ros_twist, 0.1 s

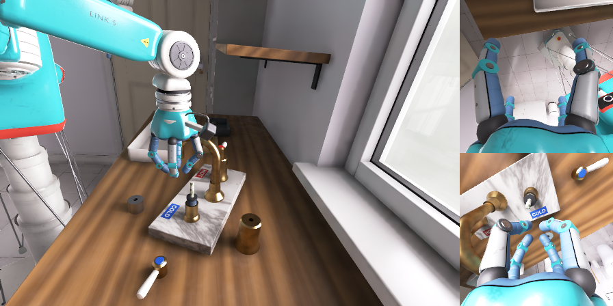R 242 -615 144, 1 0 -100, -80 60 -1, 21, tips 0 -18 121, 16 0 121, 0 16 121, -17 0 121. L 412 74 299, 0 0 -100, 0 -100 0, 126, tips 0 73 123, 73 0 123, 0 -73 123, -73 0 123. Base. Camera 46 -966 379, 63 64 -44, 74 -67 9

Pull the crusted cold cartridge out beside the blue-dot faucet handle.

right_twist: {linear: {x: 0.045, y: -0.077, z: -0.023}, angular: {x: 0.02, y: 0.00, z: 0.09}}
right_gripper: {position: 0.021}
right_thumb: {thumb_x: 0.000, thumb_y: -0.068, thumb_z: 0.039}
right_index: {index_x: 0.099, index_y: 0.000, index_z: 0.048}
right_middle: {middle_x: 0.000, middle_y: 0.108, middle_z: 0.047}
right_ring: {ring_x: -0.111, ring_y: 0.000, ring_z: 0.049}
left_twist: {linear: {x: 0.000, y: 0.000, z: 0.000}, angular: {x: 0.00, y: 0.00, z: 0.00}}
left_gripper: {position: 0.126}
left_thumb: {thumb_x: 0.000, thumb_y: 0.000, thumb_z: 0.000}
left_index: {index_x: 0.000, index_y: 0.000, index_z: 0.000}
left_middle: {middle_x: 0.000, middle_y: 0.000, middle_z: 0.000}
left_ring: {ring_x: 0.000, ring_y: 0.000, ring_z: 0.000}
cmd_vel: {linear: {x: 0.000, y: 0.000}, angular: {z: 0.00}}
